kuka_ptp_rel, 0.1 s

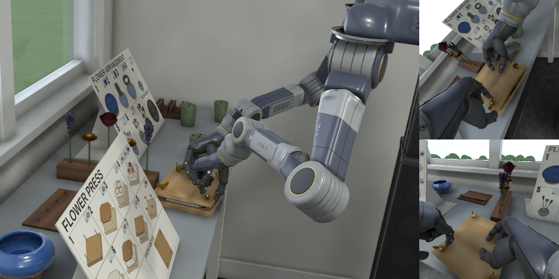R joints 49 40 -106 91 28 -31 63, 450 30 56, -9 57 -82, 98 17 1, 10, tips 20 28 123, 17 62 123, 7 44 73, -10 41 65, -21 39 58. L joints 79 46 -122 114 18 -54 33, 384 128 66, 0 0 -100, -91 42 0, 18, tips 15 -26 124, 15 -73 125, 7 -44 74, -10 -40 66, -21 -39 60. Torso joints 656. Base. Camera 73 1392 730, 23 -90 -37, -96 -28 9

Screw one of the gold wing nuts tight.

R: GRIP(21.0)
L: PTP_REL {A1 0.09, A2 -1.27, A3 0.17, A4 -0.01, A5 -1.58, A6 -1.31, A7 1.32}
L: GRIP(0.0)
L: SET_thumb({thumb_x -0.4, thumb_y 1.4, thumb_z 0.8})
L: SET_index({index_x -0.4, index_y -3.7, index_z 0.8})
